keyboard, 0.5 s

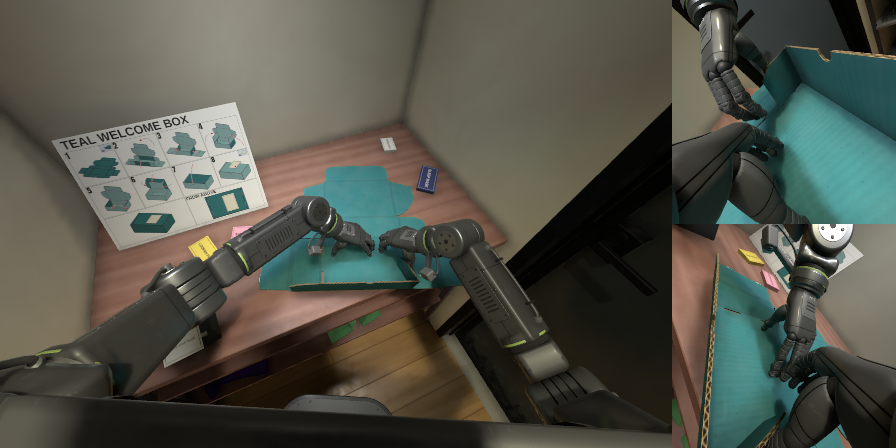R 147 628 346, -1 100 1, -76 -2 64, 63, tips 12 0 104, 18 75 106, 3 76 105, -11 76 102, -23 76 91. L 42 671 383, 2 100 1, -100 2 -3, 81, tips 13 10 103, 18 -89 104, 3 -90 105, -11 -90 102, -24 -88 86. Base. Head 3 54. Camera 1504, 0 81 58, 100 0 0

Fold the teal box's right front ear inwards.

R> a24 f9 s34 k1 l1 x4 thumb 1 2 0 little -1 1 0 L> x8
